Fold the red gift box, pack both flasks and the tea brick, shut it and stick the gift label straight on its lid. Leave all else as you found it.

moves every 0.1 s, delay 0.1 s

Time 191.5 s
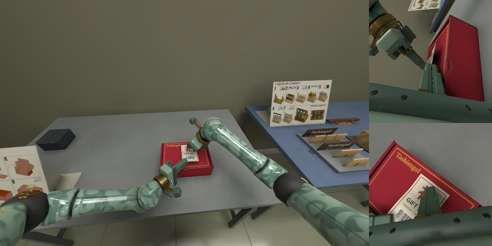C540 R504631352459586529558500582000e577598287 L500627332565512575501598483007e401591272

L486496483e485495493
L484495482
R500501499 L483495480
R501494492 L475491475
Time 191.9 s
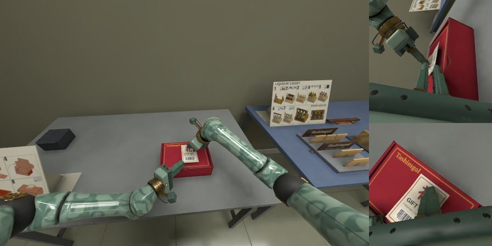C540 R504631352459586529558500582000e577598287 L496625327565512575501598483010e395589269

R502488484 L465486470500500500526
R502491479 L454483470e459475469
R502502478 L445482475501500499540e456466463
R501510486 L444483484e461463461
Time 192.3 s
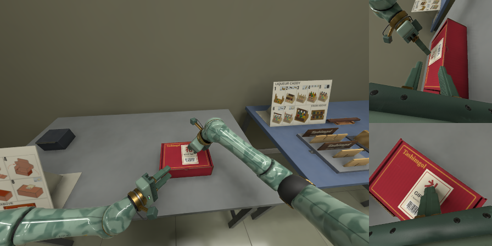C540 R504628348459586529558500582000e580598285 L483621315565513575501598482034e380582257

R500511495 L452486492500500500500
R500508500 L472492497
R500501499 L491497500
R501494493 L499499501
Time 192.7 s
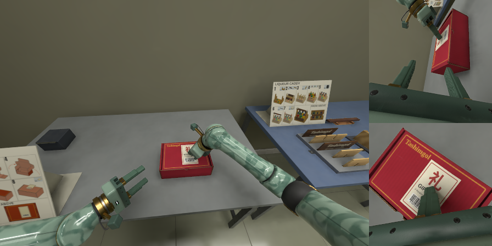C540 R505631343459586529558500582000e582600282 L460614309564513575501598482060e368570244

R501487485
R501491479
R502501478 L500500499
R502509487
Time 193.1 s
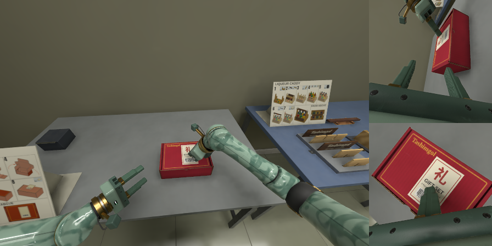C540 R505628337459586529558500582000e584600281 L460614309564512575501598483060e367569243

R500512496
R500508500
R500499500
R503485499
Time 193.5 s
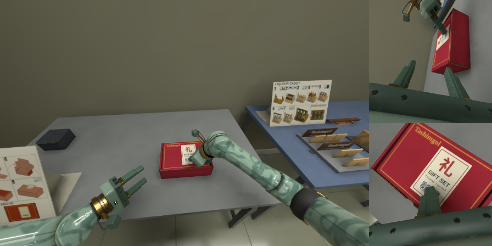C540 R505631334459586529558500582000e586602278 L460614309564512575501598483060e367569243

R509468498500500500510e507490509
R521461495500500500509
R533461492500500500515
R546468490
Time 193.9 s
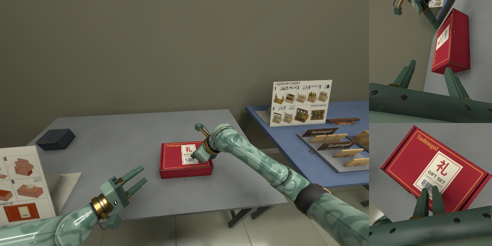C540 R510620332459586529558500582008e590598280 L460614309564512575501598483060e368569243

R554478488499500500531
R557484487e548477472
R555488488500499500517e544477467
R549491489
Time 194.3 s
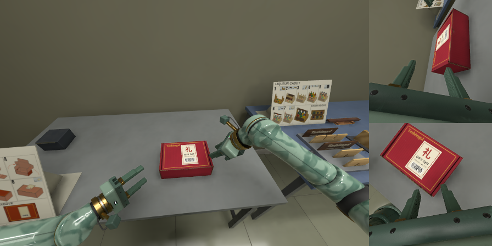C540 R532609328459586529558500581043e610587273 L460614309564512575501598483060e367569243

R540493491
R522496495
R507498498
hold
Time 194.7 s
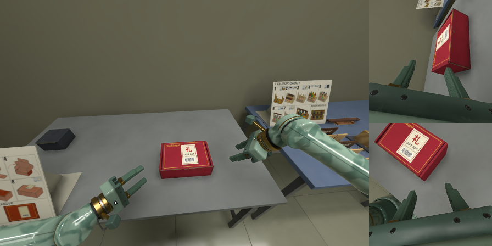C540 R548606324459586529557500582060e623578261 L460614309564512575501598483060e367569243

R500500500
hold
hold
hold
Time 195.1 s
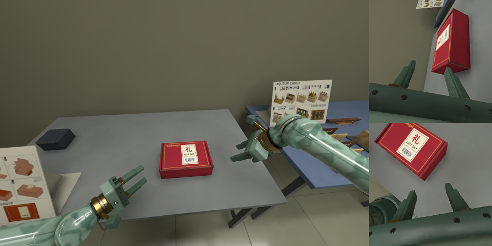C540 R549606324459586529557500582060e623578261 L460614309564512575501598483060e367569243

hold
hold
hold
hold
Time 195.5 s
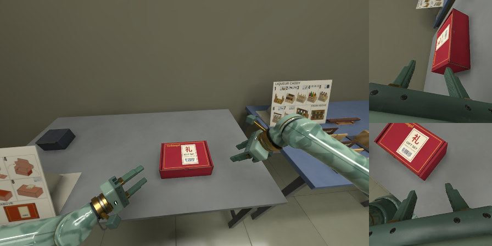C540 R549606324459586529558500582060e623578261 L460614309564512575501598483060e367569243

done
